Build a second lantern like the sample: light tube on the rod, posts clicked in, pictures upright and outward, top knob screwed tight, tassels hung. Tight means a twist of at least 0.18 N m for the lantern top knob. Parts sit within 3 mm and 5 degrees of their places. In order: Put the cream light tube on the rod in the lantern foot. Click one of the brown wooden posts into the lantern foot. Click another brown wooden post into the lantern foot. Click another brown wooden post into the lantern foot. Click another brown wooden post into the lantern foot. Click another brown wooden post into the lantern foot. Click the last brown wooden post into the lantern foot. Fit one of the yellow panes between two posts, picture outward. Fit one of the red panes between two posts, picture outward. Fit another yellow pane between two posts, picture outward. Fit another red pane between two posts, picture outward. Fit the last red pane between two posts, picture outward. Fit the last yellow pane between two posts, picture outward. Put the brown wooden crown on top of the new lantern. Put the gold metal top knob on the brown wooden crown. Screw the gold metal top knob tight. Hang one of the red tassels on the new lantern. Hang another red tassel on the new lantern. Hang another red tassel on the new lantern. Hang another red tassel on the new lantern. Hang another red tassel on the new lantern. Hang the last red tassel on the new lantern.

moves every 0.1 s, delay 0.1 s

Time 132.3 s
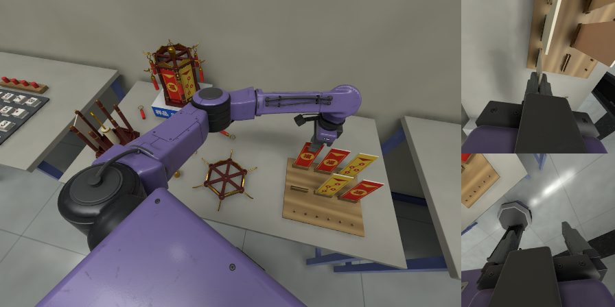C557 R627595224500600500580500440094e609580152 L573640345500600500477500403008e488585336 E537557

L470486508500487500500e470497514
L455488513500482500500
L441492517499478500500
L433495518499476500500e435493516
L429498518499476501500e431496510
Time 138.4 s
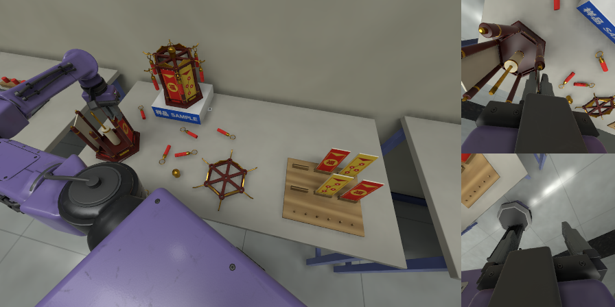C557 R627595224500600500580500440094e609580152 L391639378500600500599500511013e386571295 E537557

L500482500
L502481500500500500513
L506482499500502500500
L513485498500504500500
L527490496500508500500
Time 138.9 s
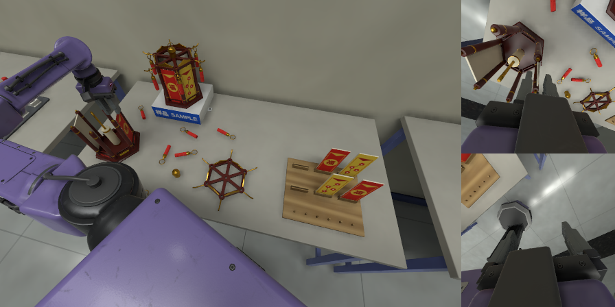C557 R627595224500600500580500440094e609580152 L393631378500600500600500510026e386569294 E537557

L541494494500512500500
L555497491500517500500
L565497488500519500500
L570498486499520500500
L571498485499521500500
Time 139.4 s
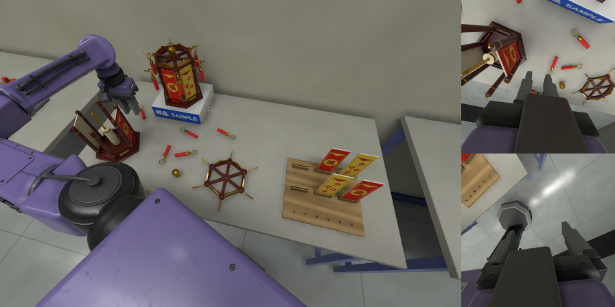C557 R627595224500600500580500440094e609580152 L415628374499600501599501486026e386569295 E537557

L571499485499521499500
L571499484500521499500
L570499482500520499500
L570499481500520499500
L570499481500520499500
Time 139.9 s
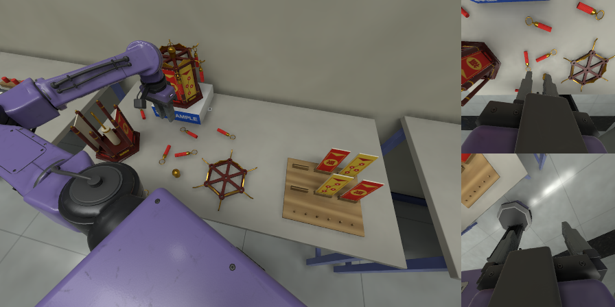C557 R627595224500600500580500440094e609580152 L452628365499600500587501451026e391571308 E537557

L570500481500520500500
L569500480499519500500
L569501479499519500500
L568501478500519499500
L568501477500519499500
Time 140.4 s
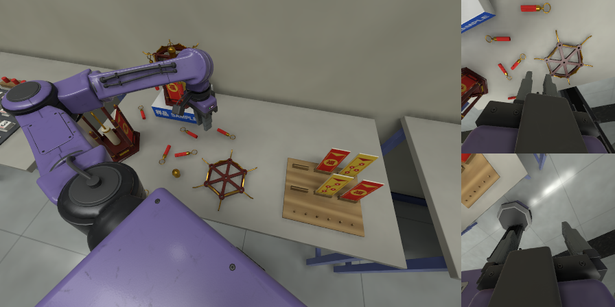C557 R627595224500600500580500440094e609580152 L482628357499600500570501428026e402574323 E537557

L568501476500519499500e552511536
L568501476500519499500e557512533
L568502476500518499500e560512528
L568502476500518499500
L568502475500518499500
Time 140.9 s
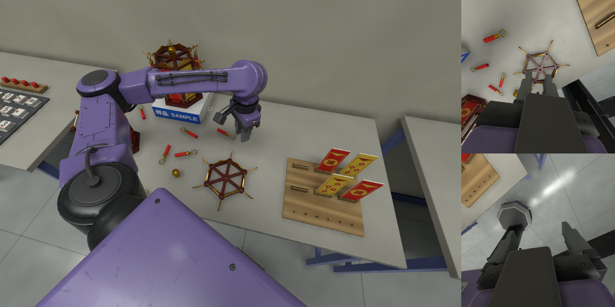C557 R627595224500600500580500440094e609580152 L517629344499600500542500409026e433580342 E537557

L567502474500518499500e567505512
L567502474500518499500e569508505
L567503474500518500500e569508499
L567503474500518499500e568507493
L566504473500518499500e567505487
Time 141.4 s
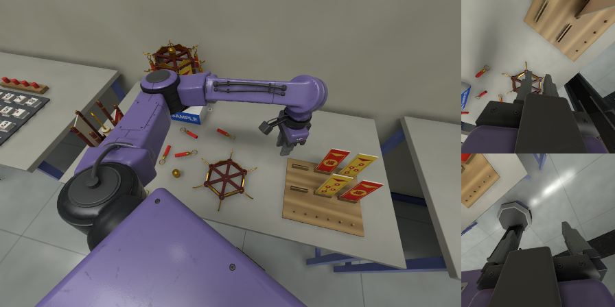C557 R627595224500600500580500440094e609580152 L545630333499600500516500401026e460582345 E537557

L566503472500518499500e567506480
L566503473501517499500e564506474
L563503474500516499500e560505469
L557503476500515499500e554504466
L548503480500513499500e545502467
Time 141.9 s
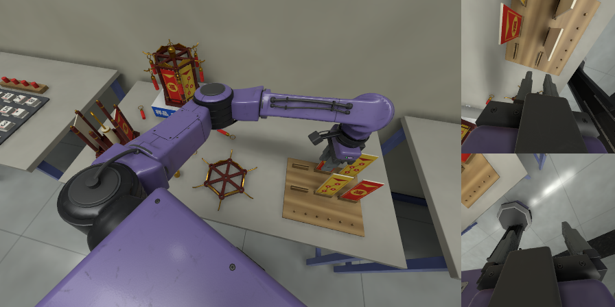C557 R627595224500600500580500440094e609580152 L576631320499600500488499401026e491584335 E537557

L537503485501510498500e533501473
L521502492
L508500498500502499500
L501500502
hold
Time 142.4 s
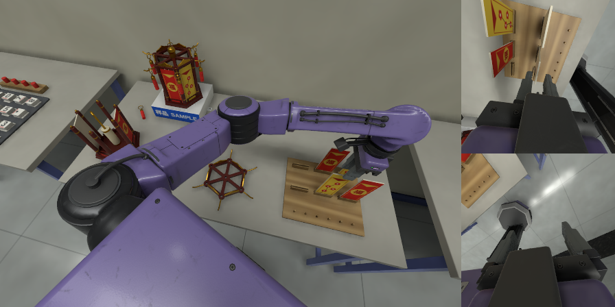C557 R627594224500600500580500440094e609580153 L588632315499600500477500403026e505584324 E537557

hold
L500509501
L500517500501500499500
L499525501
L499527501e497517498
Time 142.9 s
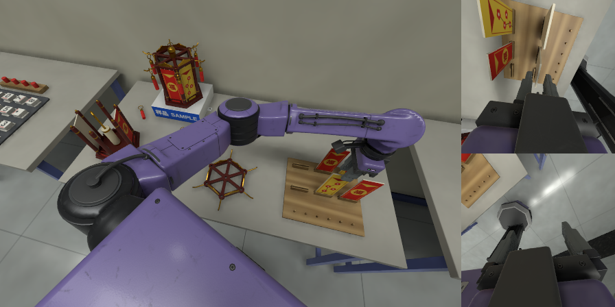C557 R627594224500600500580500440094e609580153 L588636315500600500477500403026e505585324 E537557

L499525501
L500520500
L500512500
L500505499500500500475
hold
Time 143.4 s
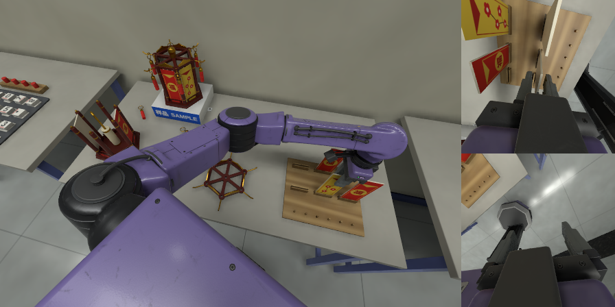C557 R627595224500600500580500440094e609580152 L588645315500600500477500403021e505591323 E537557

hold
hold
L500498500
L500489500
L498480501500499500500
L492477505500496500500
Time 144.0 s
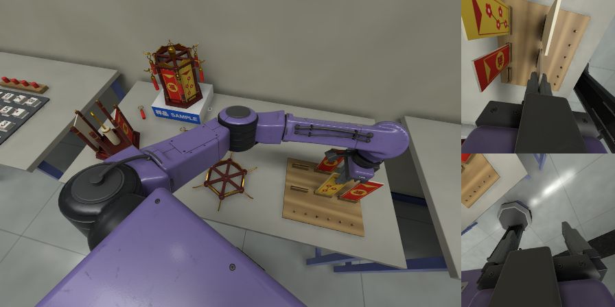C557 R627595224500600500580500440094e609580152 L588643315500600501477501403008e505590323 E537557

L483480510500492500500e484493516
L469485518500485500500e471496525
L457487525499478500500e459495531
L446489531499473500500e449492534
L440491533499471501500e441490532
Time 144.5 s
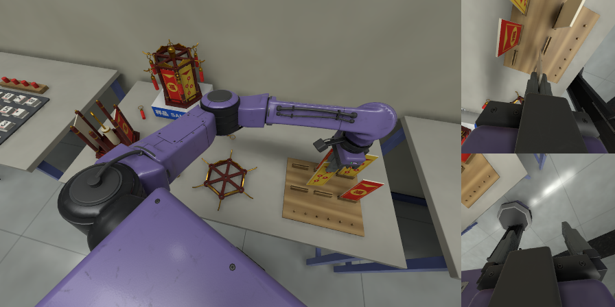C557 R627595224500600500580500440094e609580152 L576635322501600501499501400008e495587332 E537557

L436494533499470501500e439491527
L436495533500470501500e437491521
L436497533500470501500e437491515
L436497534499470501500e437492509
L435497534499470501500e436491504
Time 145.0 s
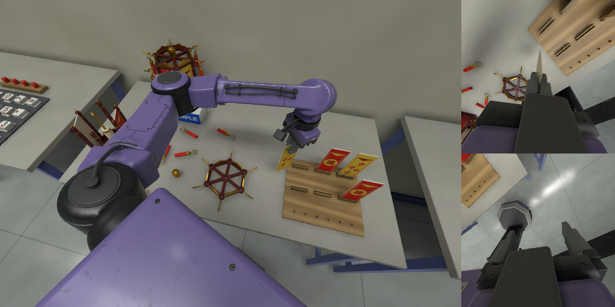C557 R627595224500600500580500440094e609580152 L547632338501600501545501411008e466583344 E537557

L435497534499470501500e436492498
L435498533500470501500e437492493
L436497533500470501500e440493488
L436498533500470501500
L435497533500470501500
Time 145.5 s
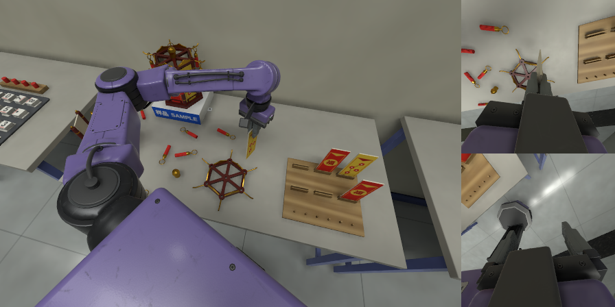C557 R627595224500600500580500440094e609580152 L517631353500600501582500442008e436579343 E537557

L435498533500470500500
L435499531500471500500
L435499531500471500500
L435499530500471501500
L435499530500471501500
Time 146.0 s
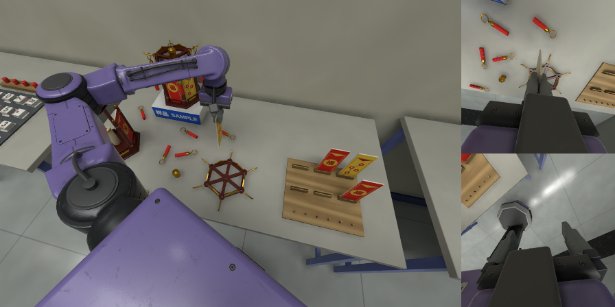C557 R627595224500600500580500440094e609580152 L483631370500600500600500492008e409575329 E537557

L434499529500471501500
L434500528500471500500
L434500527500471500500
L434501527500472500500
L434501527500472501500
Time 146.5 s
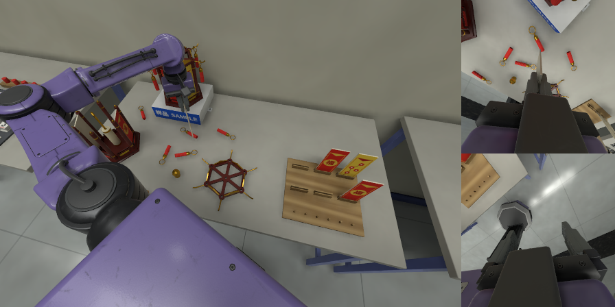C557 R627595224500600500580500440094e609580152 L455631381500600500594500534008e400574320 E537557

L434501526500472501500
L434501525500472501500
L433502524501473500500
L433503523501473500500
L432504522501473501500
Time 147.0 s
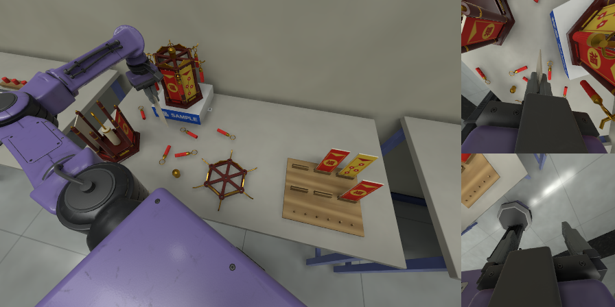C557 R627595224500600500580500440094e609580152 L424631393500600500570500572008e395574315 E537557

L432504520500473501500
L432505514500476501500
L435507508501480501500
L444508500501485501500
L456507494501490501500
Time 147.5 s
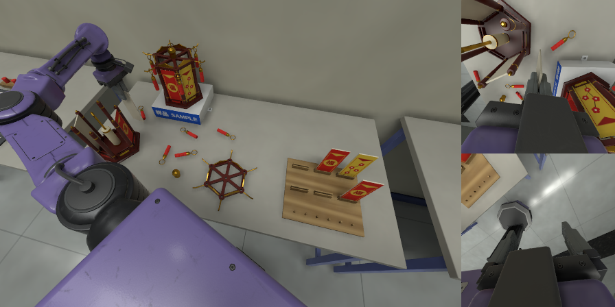C557 R627595224500600500580500440094e609580152 L392634400500600500537500593008e396574316 E537557

L470508487500495501500
Re501500500 L482508483e490495486
L492506487500499500500
hold
hold
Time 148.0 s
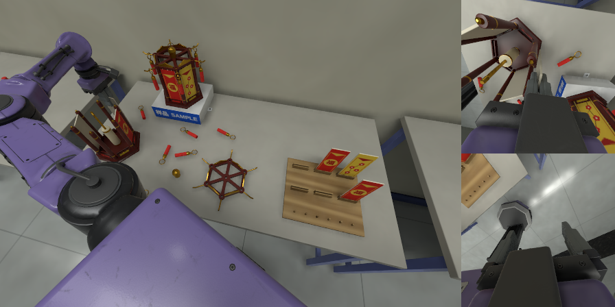C557 R627595224500600500580500440094e609580152 L381637394500600500530500595008e394573312 E537557

hold
hold
L498500494
L496500488500501500500
L495500487
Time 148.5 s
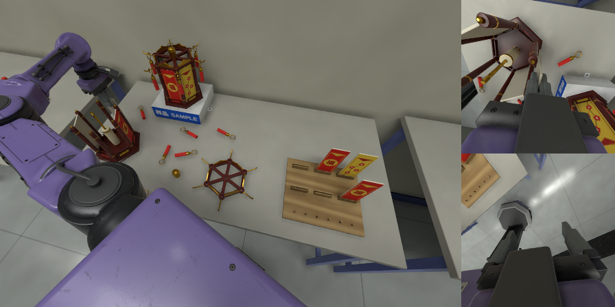C557 R627595224500600500580500440094e609580152 L381637393500600500530500595008e393573311 E537557

L497501492
L499503497
L500504499
L500505500
L500506500
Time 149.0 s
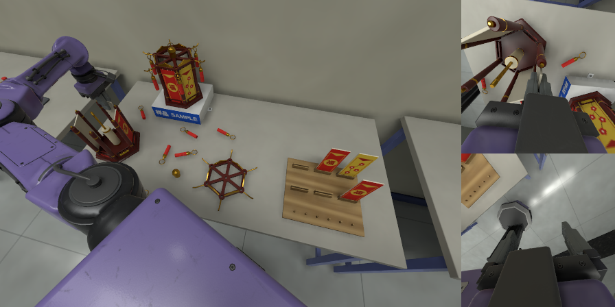C557 R627595224500600500580500440094e609580152 L380638390500600500530500595008e391572308 E537557

L500508500
L500510500
L500510500
L500509500
L500505500
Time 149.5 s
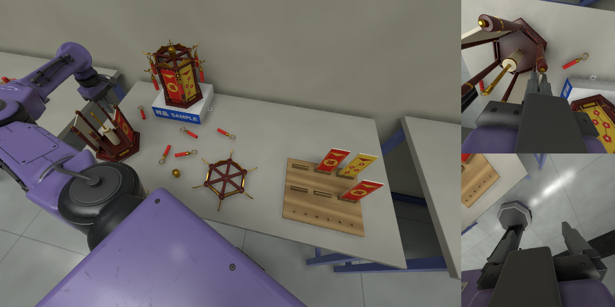C557 R627595224500600500580500440094e609580152 L380643390500600500530500595008e392573309 E537557

hold
hold
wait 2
L500500499
L500500499500500500510
L500500499500500500505
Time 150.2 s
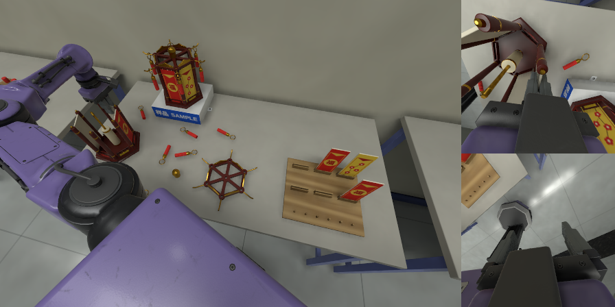C557 R627595224500600500580500440094e609580152 L380644390500600500530500595008e392573309 E537557

hold
hold
hold
L500498500500505500500
L500495500500509500500
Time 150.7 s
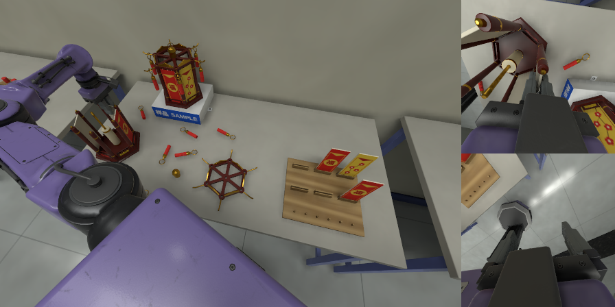C557 R627595224500600500580500440094e609580152 L380644390500600500531500595013e392573309 E537557

L500491500500509500500
L500488500500506500500
L500486500500503500500
L500485500
L500484500
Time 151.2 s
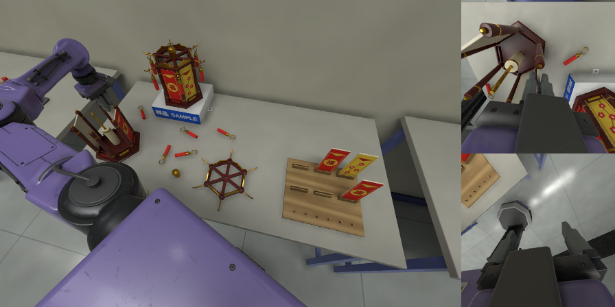C557 R627595224500600500580500440094e609580152 L380639390500600500541500591013e391573308 E537557

L500483500
L500477500
L501468500
L501454500
L500444500
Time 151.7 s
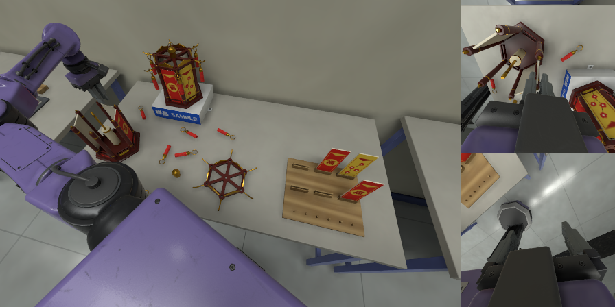C557 R627595224500600500580500440094e609580152 L380627390500600500541500591013e391572307 E537557

L500441500
L500445500
L500456500
L500468500
L500483500
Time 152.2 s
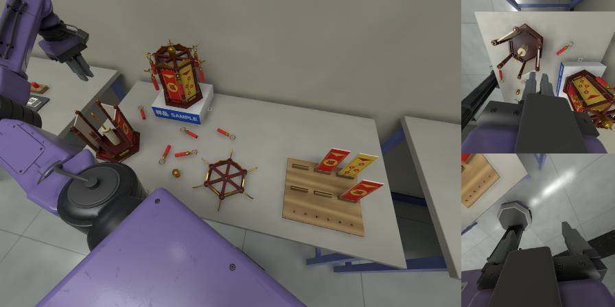C557 R627595224500600500580500440094e609580152 L380603390500600500541500591013e392570310 E537557

hold
L500499500
hold
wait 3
B504500495
B515500481
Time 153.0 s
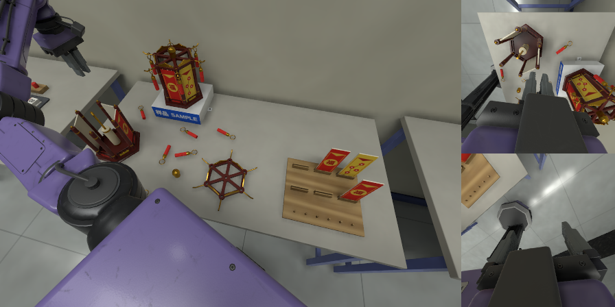C557 R627595224500600500580500440094e609580152 L380600390500600500541500591013e393570311 E537557

L502500502 B529499461
R504502503 L506501505 B539498446
B540498445
B533498457
B519499475
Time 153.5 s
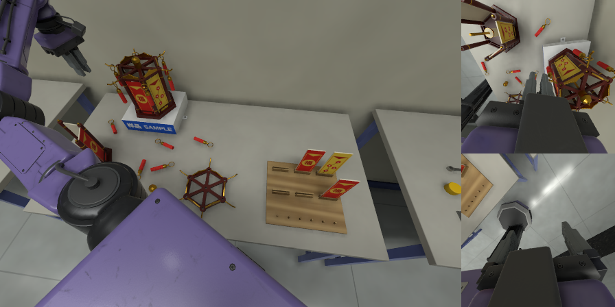C557 R627595223500600500580500440094e608580151 L380600390500600500541500591013e393570310 E537557

hold
R493496495 L491498492
L494500496
hold
hold
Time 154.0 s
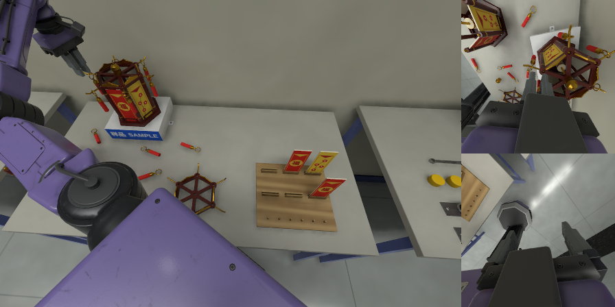C557 R627594224500600501580500440094e610580154 L380600390500600500541500591013e395570312 E537557

R503502501
R500500498
hold
hold
hold
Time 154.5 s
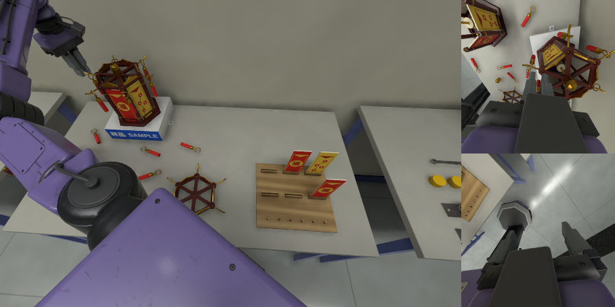C557 R627595224500600500580500440094e609580153 L380600390500600500541500591013e393570312 E537557

hold
E503500
E519500
E542500
E559500
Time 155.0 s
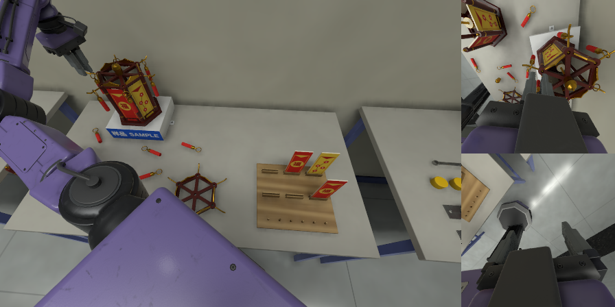C557 R627595222500600500578500438094e607580150 L383600393500600500542500591013e395570313 E538557

E555500
hold
hold
hold
hold
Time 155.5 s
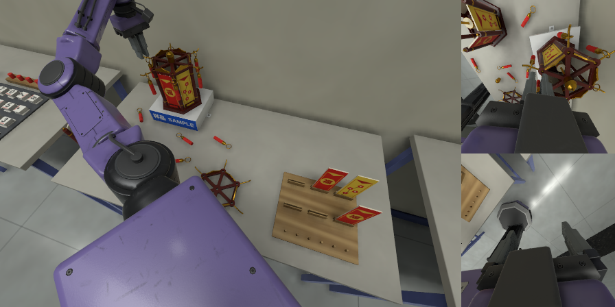C557 R621595193500600500562500422094e586580128 L423600416500600500562500578013e417570336 E552557

hold
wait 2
L511502493500505500513
L523504486500511500500
L539507476500519500500
L550509469500525500500
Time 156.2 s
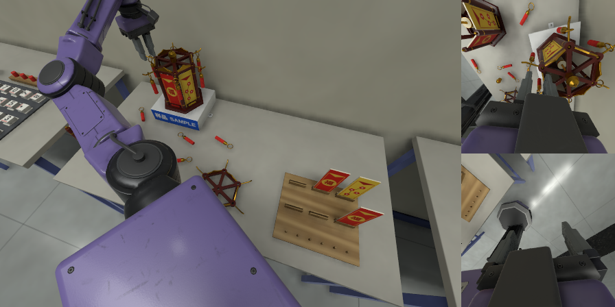C557 R621595192500600500562500421094e585580127 L428601414500600500567500574026e416570334 E552557

L559512464500529500500
L562513462499531500500
L563513462499531499500
L564513462499531499500
L564513461499531499500
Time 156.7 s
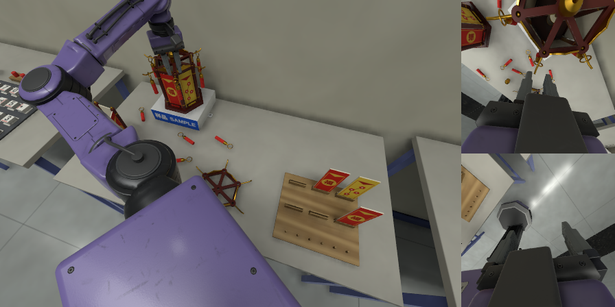C557 R621595192500600500562500421094e585580127 L454606398499600501593500537026e411570329 E552557

L564513461499532500500
L564512461499532500500
L565512462499532500500
L564512462499531499500
L564512462499531499500
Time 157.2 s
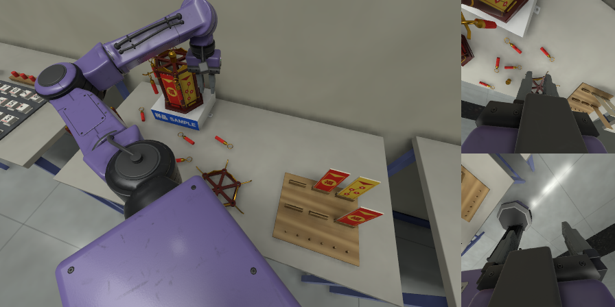C557 R621595192500600500562500421094e585580127 L484612380499600500599501487026e416572335 E552557

L563513461500531499500
L564513461500532500500
L564512462500531500500
L564512462499531500500
L564512462499531499500
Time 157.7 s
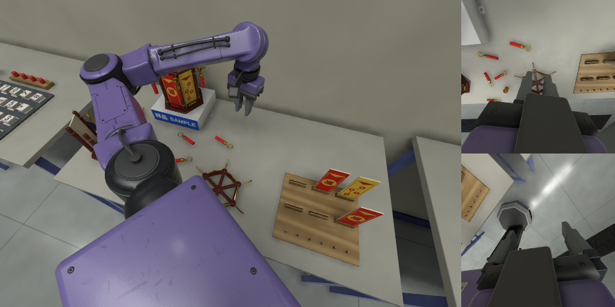C557 R621595192500600500562500421094e585580127 L514618363499600500580501440026e433573347 E552557

L563513462500531499500e560509518
L563512462500531499500e562511514
L563512462500531499500e567515508
L564512462500531499500
L564513462500531499500
